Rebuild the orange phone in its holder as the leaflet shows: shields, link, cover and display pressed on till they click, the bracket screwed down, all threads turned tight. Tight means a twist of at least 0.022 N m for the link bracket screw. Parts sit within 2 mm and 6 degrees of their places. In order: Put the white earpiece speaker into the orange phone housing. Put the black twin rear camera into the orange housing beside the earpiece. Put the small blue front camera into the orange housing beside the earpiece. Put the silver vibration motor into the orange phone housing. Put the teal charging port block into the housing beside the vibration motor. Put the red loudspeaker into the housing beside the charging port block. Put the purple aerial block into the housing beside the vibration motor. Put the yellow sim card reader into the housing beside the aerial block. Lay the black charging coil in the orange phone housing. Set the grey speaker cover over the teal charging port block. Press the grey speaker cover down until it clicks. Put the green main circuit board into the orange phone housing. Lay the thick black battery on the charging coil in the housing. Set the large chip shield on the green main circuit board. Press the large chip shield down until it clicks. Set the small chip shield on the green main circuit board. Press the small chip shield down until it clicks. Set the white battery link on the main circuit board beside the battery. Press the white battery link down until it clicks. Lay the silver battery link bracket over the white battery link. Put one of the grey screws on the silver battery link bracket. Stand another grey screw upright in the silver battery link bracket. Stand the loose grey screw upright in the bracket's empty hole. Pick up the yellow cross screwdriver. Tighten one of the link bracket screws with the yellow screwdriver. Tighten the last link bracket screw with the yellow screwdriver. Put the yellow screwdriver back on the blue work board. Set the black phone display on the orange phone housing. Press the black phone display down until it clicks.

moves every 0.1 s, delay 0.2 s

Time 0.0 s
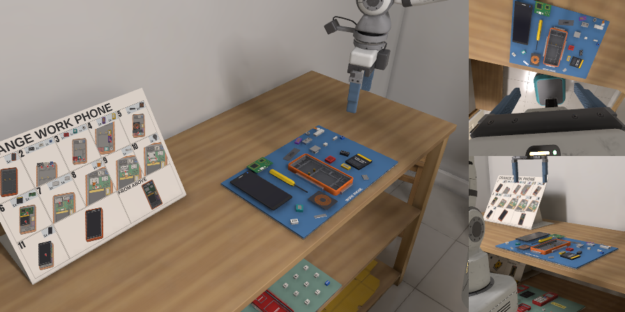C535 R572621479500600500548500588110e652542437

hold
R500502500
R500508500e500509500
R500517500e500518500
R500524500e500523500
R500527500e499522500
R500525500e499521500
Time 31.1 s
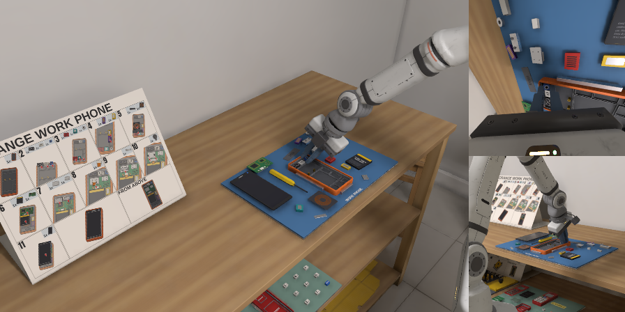C535 R552687513457588521562545436012e631574458

hold
hold
hold
R500500500500500500504
hold
R500499500
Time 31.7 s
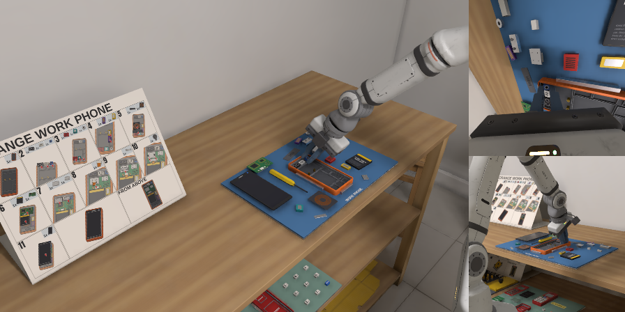C535 R552687513457588521562545436012e631574458

R500498500
R500497500
R500495500
R500494500
R501494500
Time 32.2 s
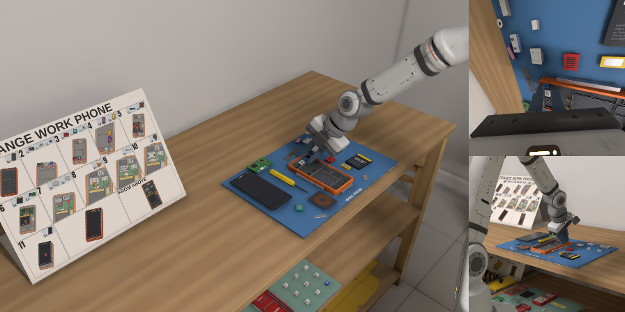C535 R552687513457588521562545436016e632573457

hold
R500499500
hold
hold
hold
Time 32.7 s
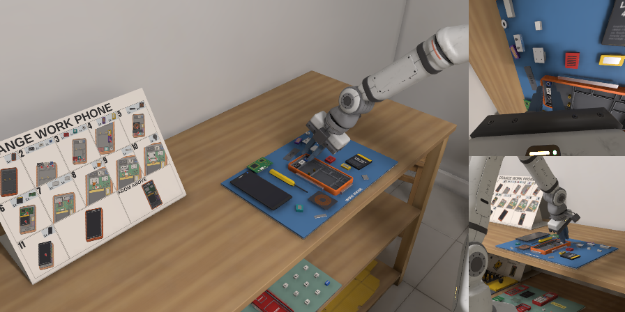C535 R552685513457588521562545436016e633573457

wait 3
R500498500
R500497500
R500496500
R500496500500500500507
R501497501
R501498504499501499500
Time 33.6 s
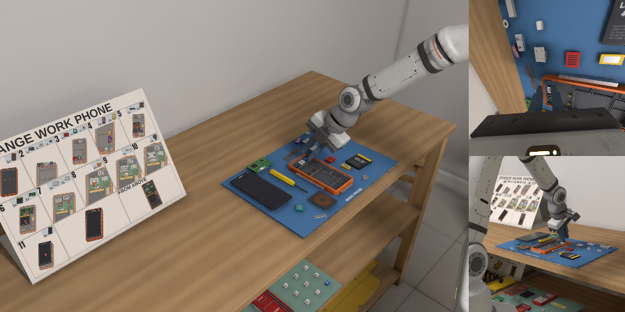C535 R552683513457588521562545436019e633573456

R502499513497503496500
R503499524496505492500
R506500535494508488500
R507500543492510486500
R508501547491511486500
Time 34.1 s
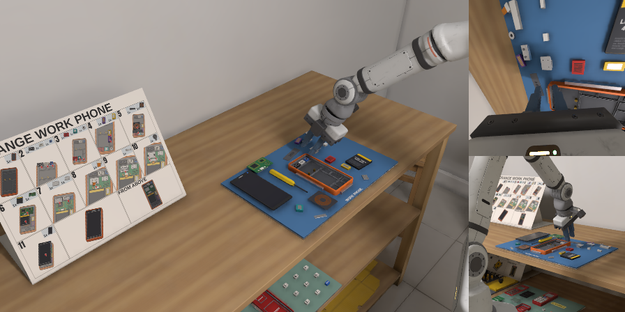C535 R554683523469593518562534429023e630576462

R508501547490511486500
R508501544490510486500
R507502540491509488500
R505505529494507491500
R503508517497504495500
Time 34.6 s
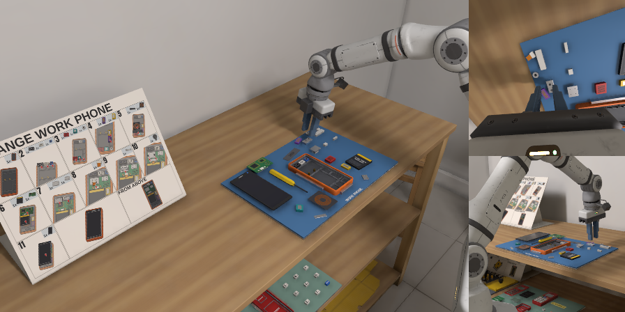C535 R558683547495600503552505415023e620591481

R501508507499502498500
R501506502
R500502500500500500500
hold
R500500500
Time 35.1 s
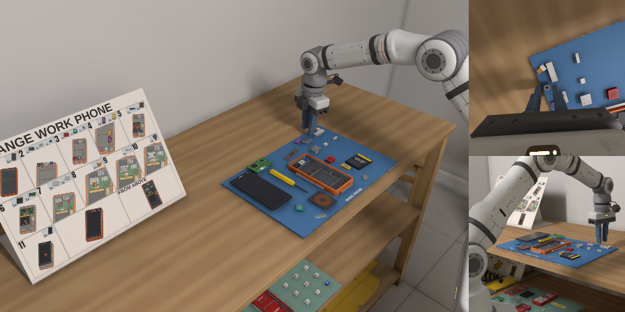C535 R559687551500600500548500413023e617597486

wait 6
R499501499
R499503499
R500505500
R500505500
R500504500
R500503500
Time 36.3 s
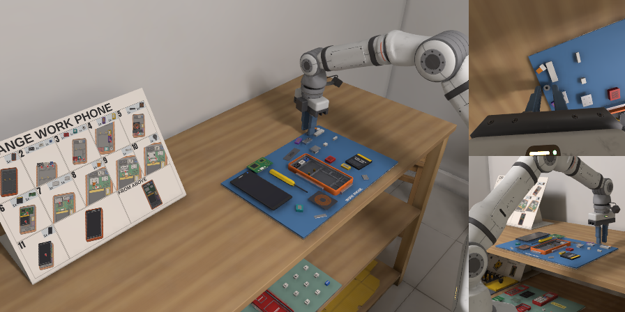C535 R559688551500600500549500413023e617597486

R501502500
hold
R500500500
R500500500500500500490
hold
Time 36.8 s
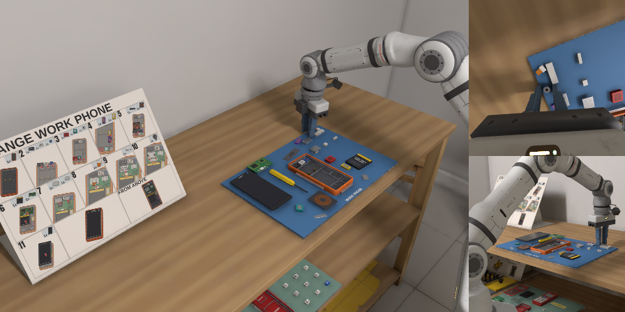C535 R559689551500600500549500413023e617598486

hold
hold
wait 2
R500496500
R500492499500499500500
R501487495499495499500
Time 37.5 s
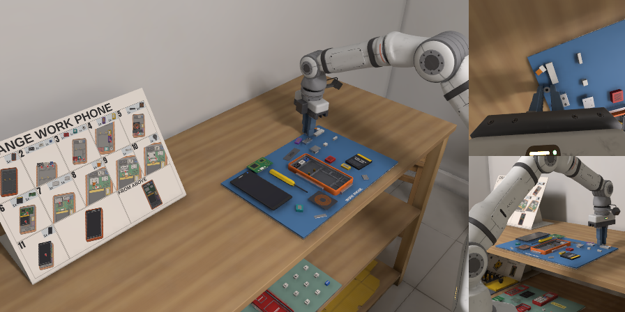C535 R559689551500600500549500413014e617598486

R503485488498490499500
R507487477497481497500
R510490466495471495500
R512494459494465494500
R513498457495462493500
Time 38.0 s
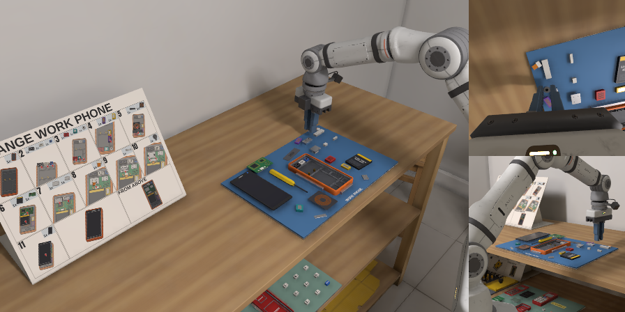C535 R561683544504600497566495425014e618592481

R514500455496461492500
R513500455497461491500
R513499455498461490500
R513499455499461490500
R513500455501461490500
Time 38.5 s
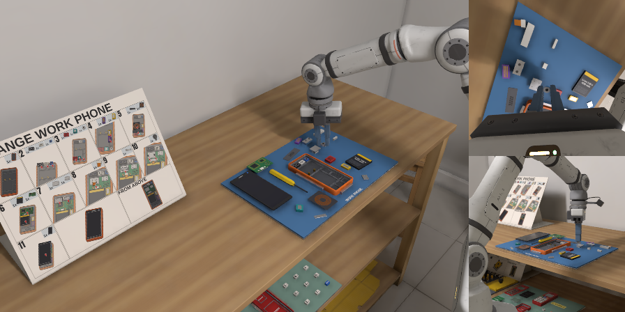C535 R567682521520598498597480487014e620583467

R513500456502462491500
R512500458503464492500
R511501462503468493500
R508504472502476495500
R505507483501485497500
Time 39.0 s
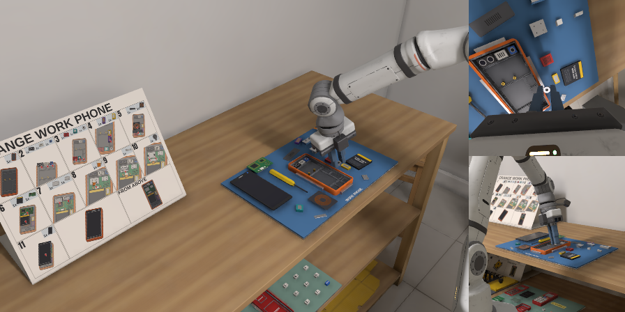C535 R574683497530593520578463550014e625574450

R502507493501494499500
R501506498
hold
hold
hold
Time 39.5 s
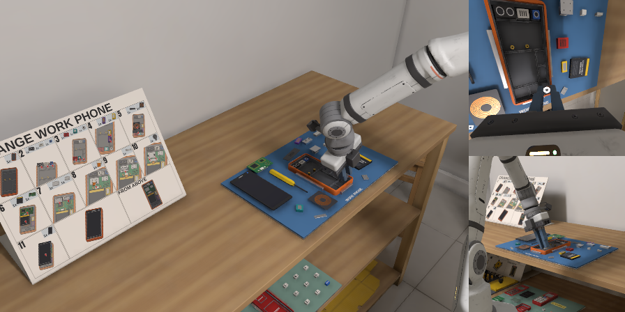C535 R576686491529591528566459563014e625573447

hold
R500500500
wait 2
R500503500
R500505499
R500505499
R500503500
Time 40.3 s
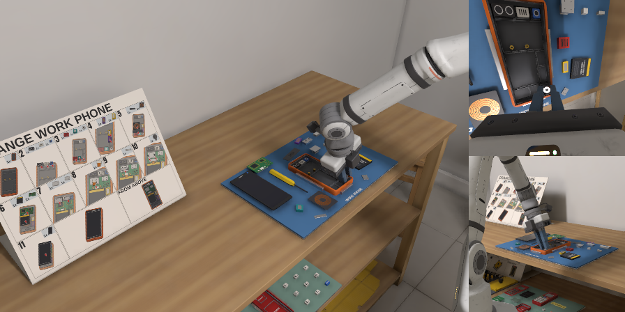C535 R576687491529591528566459563014e625574447

hold
R499501500
R499501499
hold
hold
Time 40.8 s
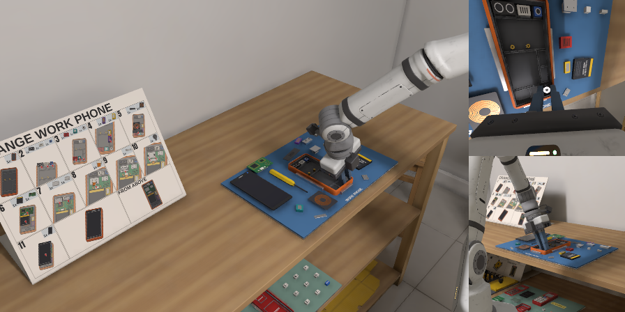C535 R576688491529591528566459563014e624574447

R500500500
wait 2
R500500500500500500504
hold
R500499500
R500498500
R500497500
R500495500
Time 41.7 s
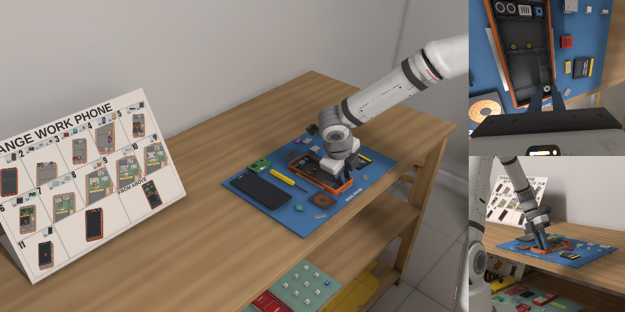C535 R575688491529591528566459563018e624574447

R500494500
R501495500
R500496500
R500498500
hold
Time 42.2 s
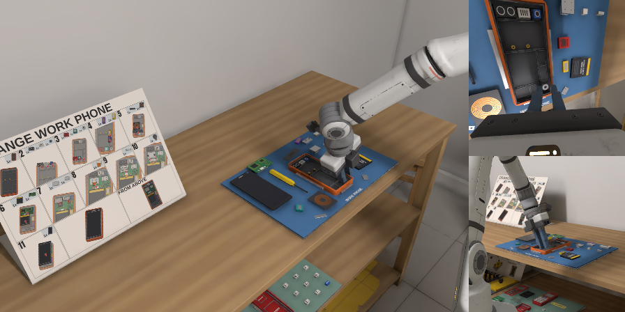C535 R576685491529591528566459563018e625573446

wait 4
R500498500
R499497499500500500509
R496496497499503501500
R491495492498507502500
R482496485496513505500
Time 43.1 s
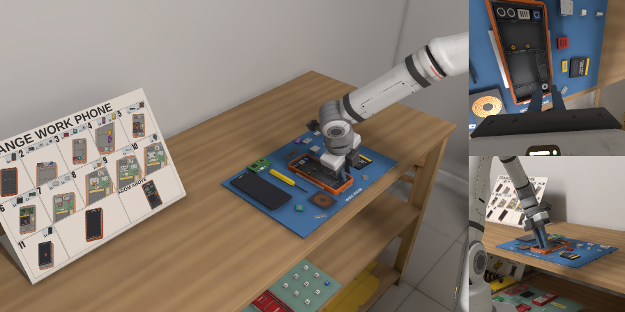C535 R575684490529591528567460563024e625573446

R473498478494519508500
R466500473493524511500
R464500471494526512500
R463500470495526513500
R463500470496526513500
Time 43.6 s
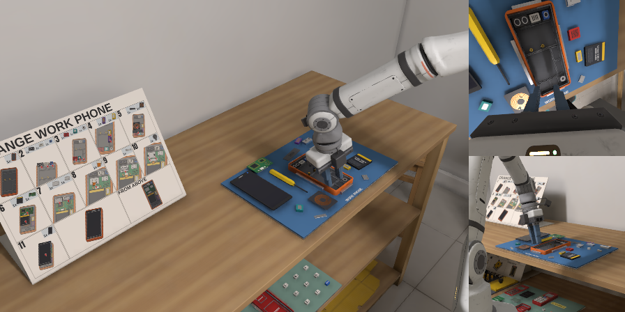C535 R562683480523597511588475540027e621575446

R465501471497525513500
R469503474498523512500
R477505481499517509500
R486507489500510505500
R494507495500504503500
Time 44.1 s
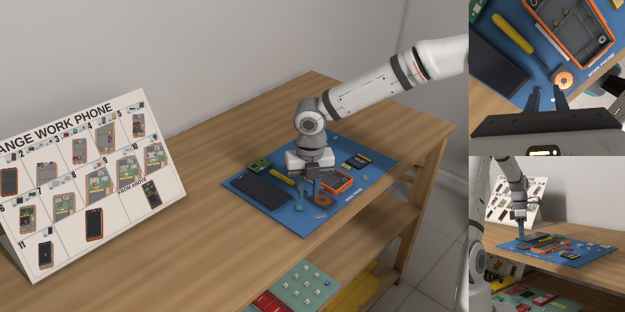C535 R544684465503600500600497498027e618577443

R498506498
R500504500
R500501500500500500500
hold
hold
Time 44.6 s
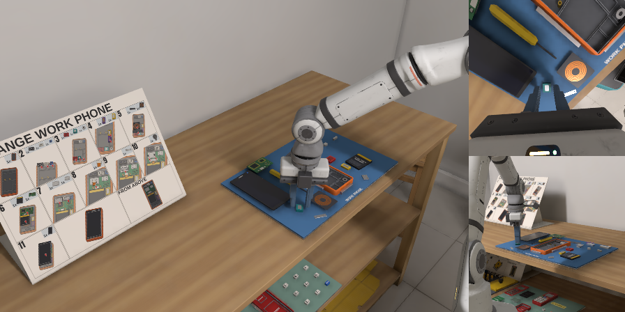C535 R541687463500600500600500492027e617577443

hold
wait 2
R500503500500501500500
R500505500
R500505500500501500500
R501504499500501500500
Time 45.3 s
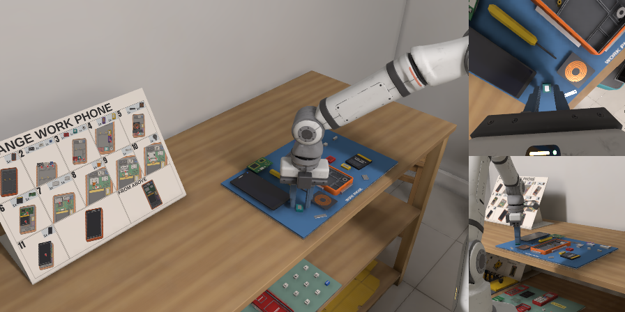C535 R541688463500600500600500491027e616577443

R501503499500501500500
R500502500
hold
hold
R500500500500500500490
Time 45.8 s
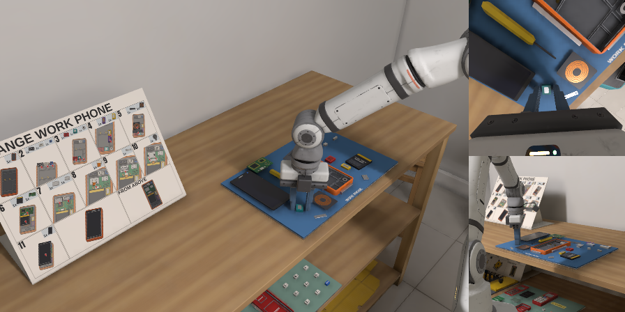C535 R542689463500600500600500490027e616578443

hold
hold
R500499500
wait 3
R500496500
R501492500
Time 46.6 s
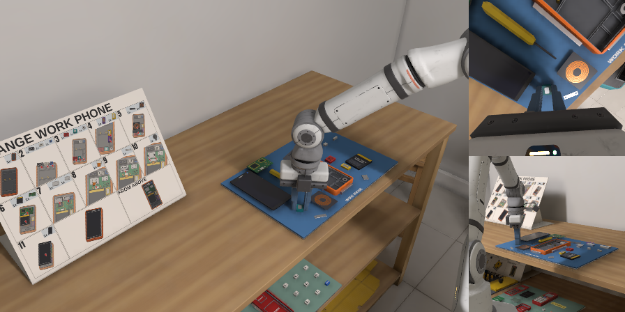C535 R542689463500600500600500490018e616578443

R505488504500496499500
R512486509499491499500
R522487518498482498500
R533490525497474496500
R539495531497468495500
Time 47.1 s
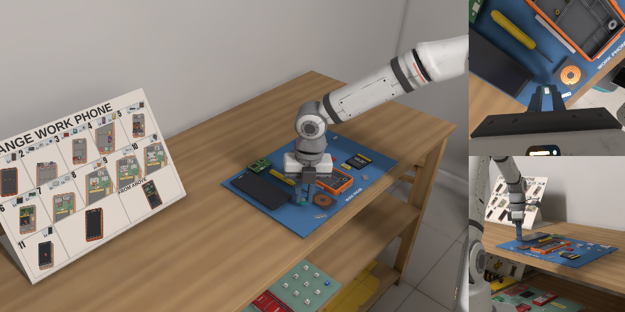C535 R547684467502600499600499505018e621575444

R542499534498466494500
R541501533499466494500
R537502529499469494500
R527505521500478496500
R516507513501487497500
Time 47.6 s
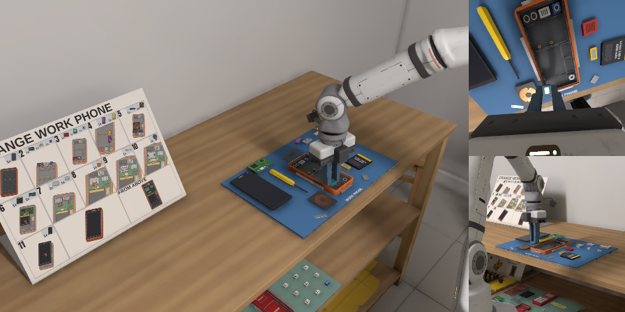C535 R566683482511599498583492556018e628573448

R507507506501494498500
R502506502500498499500
hold
hold
hold
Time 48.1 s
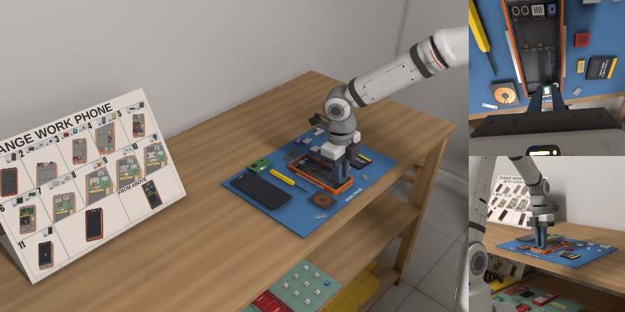C535 R572686487515599500571489569018e629573451

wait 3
R500503499
R500505499
R500505500
R500503500
R500502500
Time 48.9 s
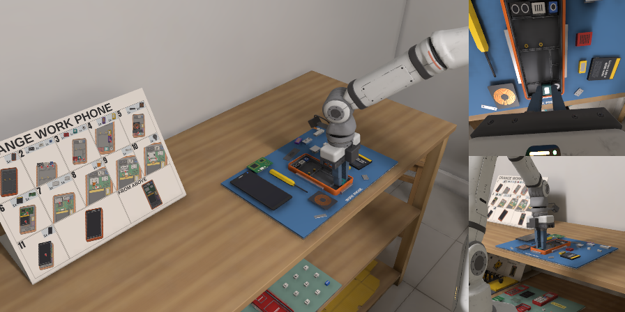C535 R572687487515599500572489569018e628573451

hold
R499500500
R499500500
hold
hold
R500500500
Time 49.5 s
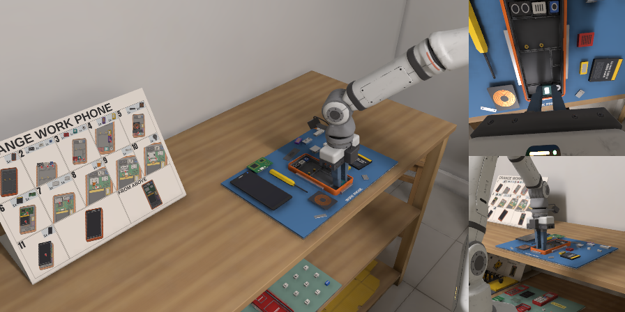C535 R572688487515599500572489569018e627573451

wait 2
R500500500500500500503
hold
R500499500
R500498500
R500497500
R500495500
R500495500
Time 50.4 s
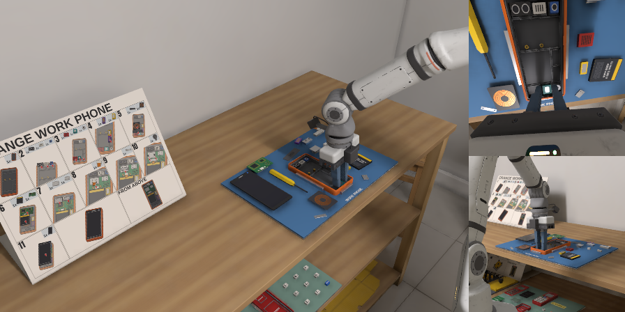C535 R571688487515599500572489569021e628573451

R500495500
R500496500
hold
hold
hold
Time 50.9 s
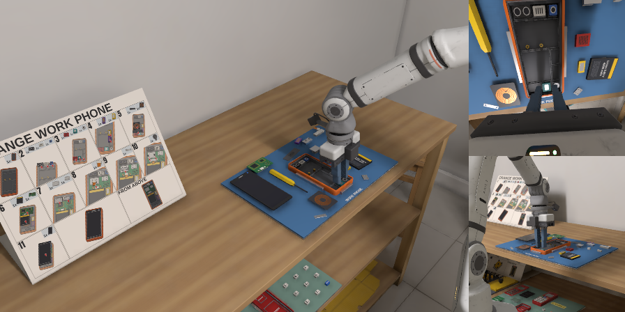C535 R571685487515599500572489569021e629573450

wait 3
R500498500
R500497501500501500508
R500495503500505501500
R500495508500512502500
R499496516501525502500
R499498523501537503500
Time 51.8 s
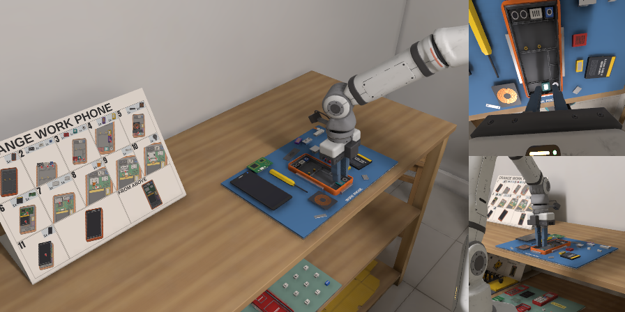C535 R571684488514599499575490565027e629572450

R498499528501544504500
R498499531502548504500
R498500531503549504500
R499500530504549503500
R499501529504546502500
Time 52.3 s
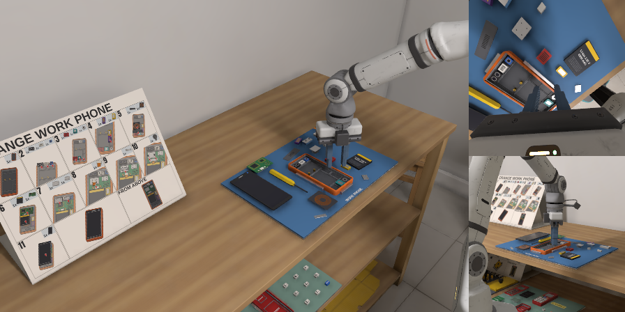C535 R570683503504600495599495487029e630574458

R498502527504541502500
R499505519503530501500
R500507511502519500500
R500508505502509500500
R500506501
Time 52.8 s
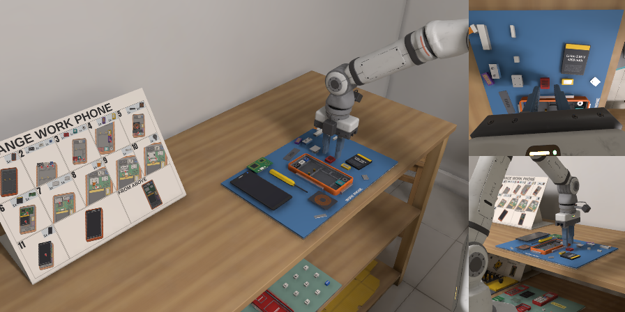C535 R570685515500600499571499430029e629577463

hold
R500501500
hold
hold
hold
hold
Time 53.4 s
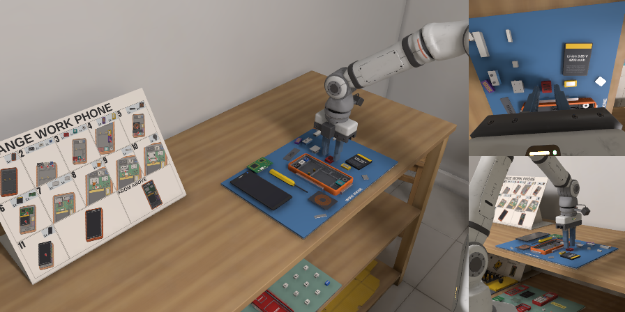C535 R570687516500600501570500428029e628577464

hold
R500502500
R500505500
R500505500
R501504500
R501503500
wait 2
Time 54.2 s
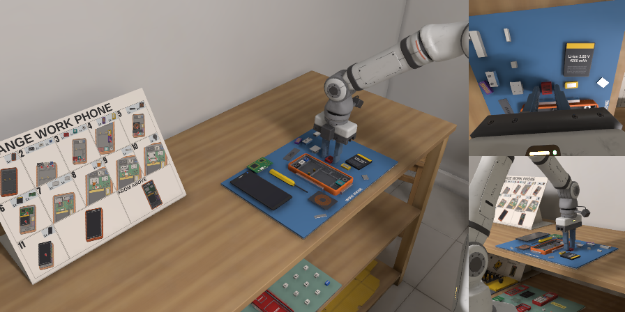C535 R570689516500600501570500428029e627578464

R500500500500500500491
hold
hold
hold
hold
hold
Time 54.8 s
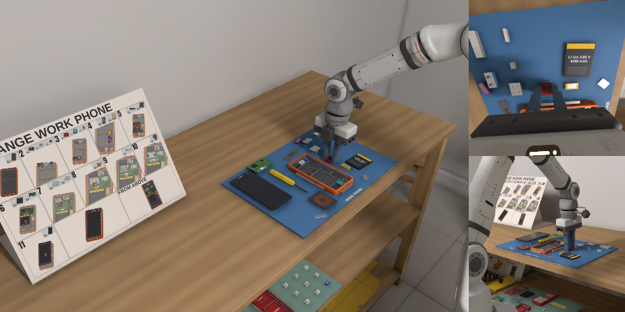C535 R570689516500600500570500428021e627578464

R500496500
R500492499
R500488495499500499500
R499486488498500497500
R497487476496500494500
R497490464494500491500
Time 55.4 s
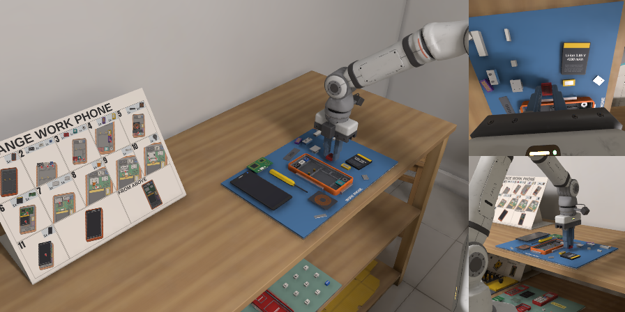C535 R570686514501600500570499428021e628577463

R497495457493499489500
R497499455493499489500
R496501456493500489500
R497502460494500490500
R498504471495499493500
